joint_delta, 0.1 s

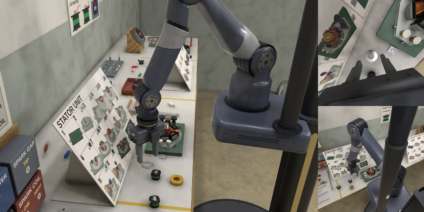R joints -36 54 102 1 25 -106, 373 231 839, -1 0 -100, -62 -79 0, 54. Torso joints 587. Base. Camera 148 1086 1483, 19 -87 -46, -97 -22 2

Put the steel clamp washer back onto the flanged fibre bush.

R501521496503481496500 B500500500
